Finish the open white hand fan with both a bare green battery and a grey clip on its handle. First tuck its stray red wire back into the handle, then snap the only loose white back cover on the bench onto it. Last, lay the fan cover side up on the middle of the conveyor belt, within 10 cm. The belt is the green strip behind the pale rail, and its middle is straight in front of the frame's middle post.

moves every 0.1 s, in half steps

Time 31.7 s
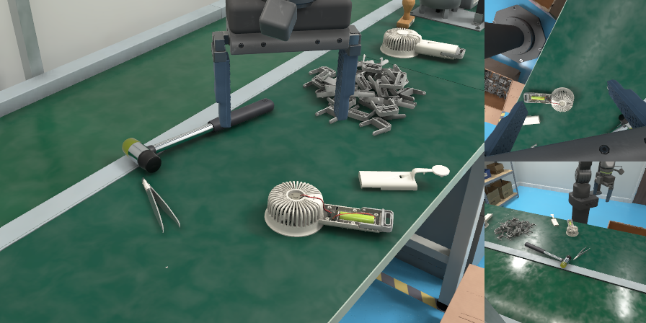C534 R513580387500600500401500489110

R500500500500500500460
R504508506500494500460
R513522516500484500460
R524546532500470500500
R535566545500454500500
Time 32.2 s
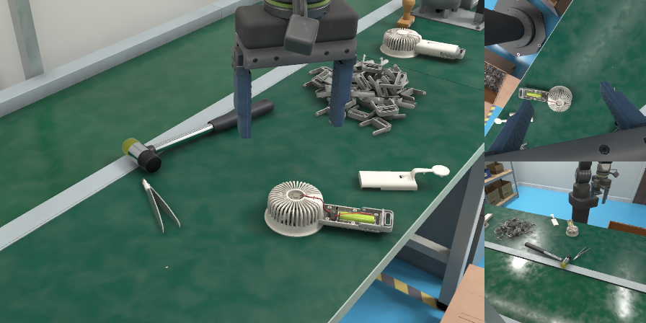C534 R516587392500600500404500474081

R542578555500446500460
R546580556500444500460
R545582558500442500460
R547584559502440501469
R545584558502440501500
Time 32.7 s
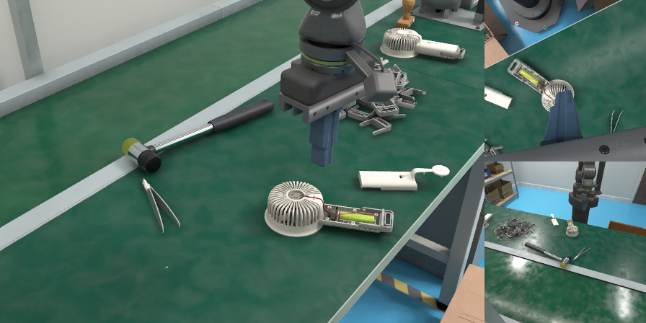C534 R528608406500600499429499430000

R545584558503440499500
R544582560501440498500
R543578557500442500500
R537570551502450501500
R528552536502464501500
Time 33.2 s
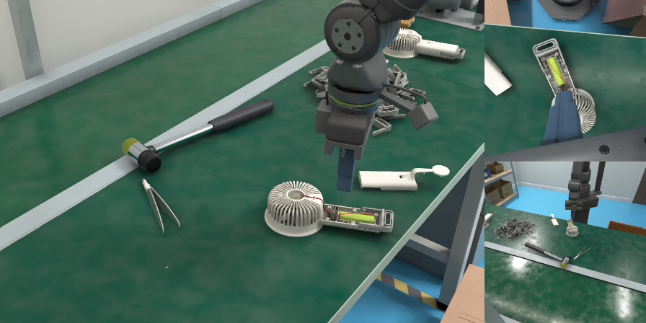C534 R538628420500600500470500405000

R516528520502478501500
R507512509
hold
R500500500
hold
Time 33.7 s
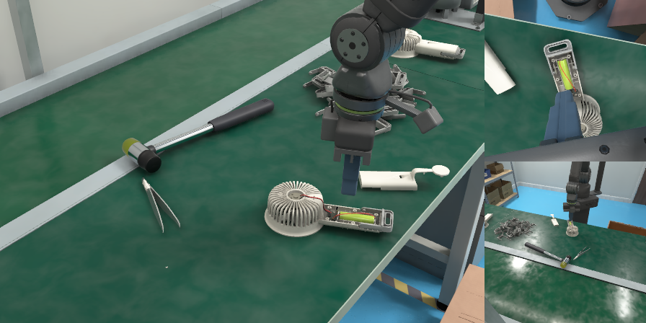C534 R540631422500600500476500403000

hold
R506512496
R512526492
R510538491
R502538494
R499532497
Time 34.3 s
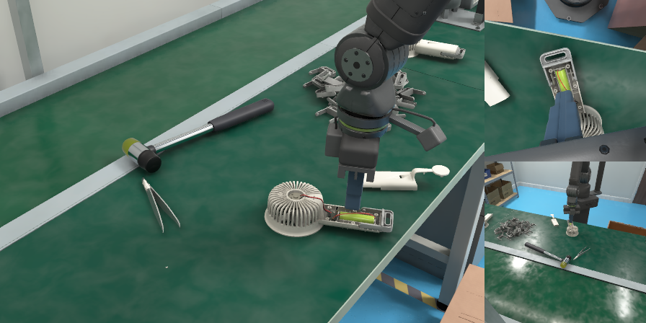C534 R542637421500600500476500403000

R499522497
R499510497
R500508496
R500508496
R498508495
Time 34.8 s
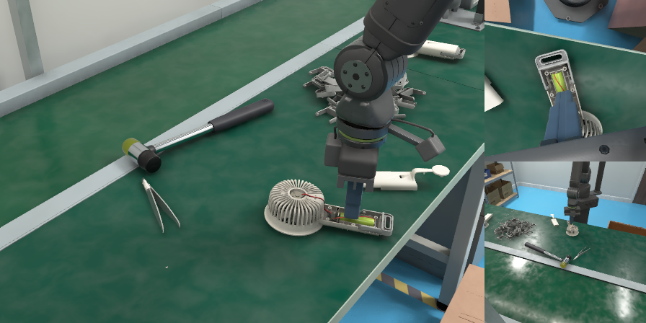C534 R541639420500600500476500403000

R498508495
hold
R501496498
R500484500
R501470507
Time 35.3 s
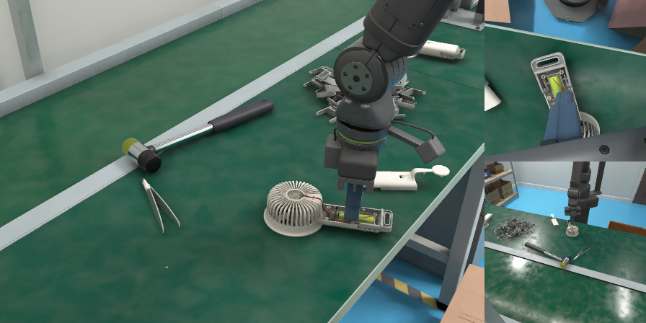C534 R541639419500600500476500403000

R501460513
R501460513
R500466506
R499480502
R500492500
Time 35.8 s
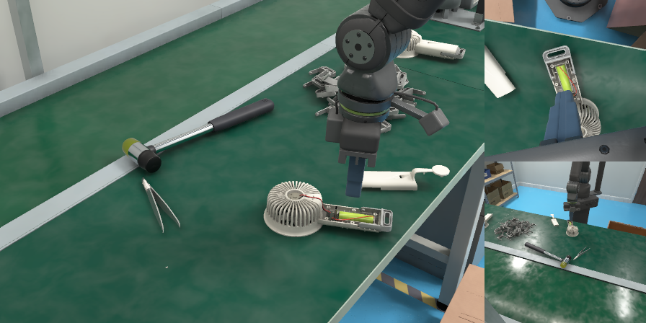C534 R541630421500600500476500403000

hold
hold
R502496505500516500540
R506490511500534500540
R514484519500558500540
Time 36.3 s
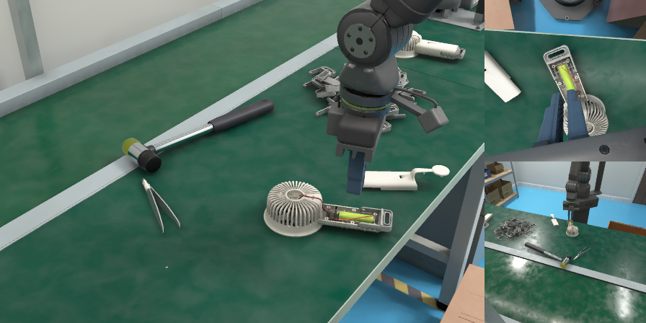C534 R542629423500600500461500408019

R518480523500578500540
R521480526500590500526
R520484526500592500500
R521488526500592500500
R521492526498594499500
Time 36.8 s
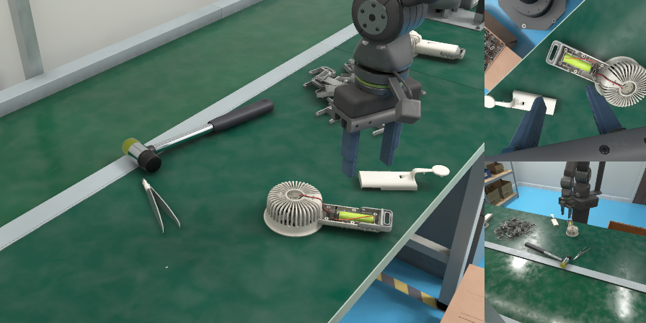C534 R548624429500600500407500464056

R521496528498594499500
R521500528500592500500
R521502528501594498500
R521504526501594498500
R521506528500594500500
